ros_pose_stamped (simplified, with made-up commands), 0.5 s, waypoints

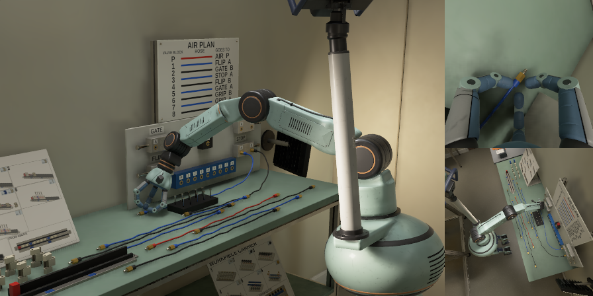R 667 245 17, 15 51 -85, 95 16 26, 23, tips 0 -19 133, 17 10 133, -17 10 132. Base. Camera -790 1548 659, 63 -74 -21, -76 -65 1
pose: {position: {x: 0.6665, y: 0.2450, z: 0.0172}, orientation: {x: -0.598, y: -0.753, z: -0.254, w: 0.104}}
gripper: {position: 0.0230}
thumb: {thumb_x: 0.0000, thumb_y: -0.0194, thumb_z: 0.1327}
index: {index_x: 0.0165, index_y: 0.0101, index_z: 0.1330}
middle: {middle_x: -0.0170, middle_y: 0.0100, middle_z: 0.1321}
base: {forward: 0.0000, left: 0.0000, turn_left: 0.000}

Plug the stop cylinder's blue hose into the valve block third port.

pose: {position: {x: 0.6682, y: 0.2505, z: 0.0023}, orientation: {x: -0.600, y: -0.752, z: -0.255, w: 0.103}}
gripper: {position: 0.0107}
thumb: {thumb_x: 0.0000, thumb_y: -0.0118, thumb_z: 0.1326}
index: {index_x: 0.0127, index_y: 0.0074, index_z: 0.1322}
middle: {middle_x: -0.0102, middle_y: 0.0062, middle_z: 0.1327}
